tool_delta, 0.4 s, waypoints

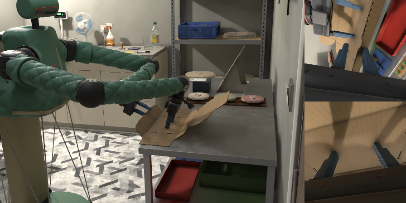R 65 649 1743, -27 96 8, -28 0 -96, 80. L -45 607 1809, 88 40 -25, -39 91 11, 30. Base. Camera 666, -1 29 96, 100 4 0

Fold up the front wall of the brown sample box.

R501501510500500500501 L499481522499500500499
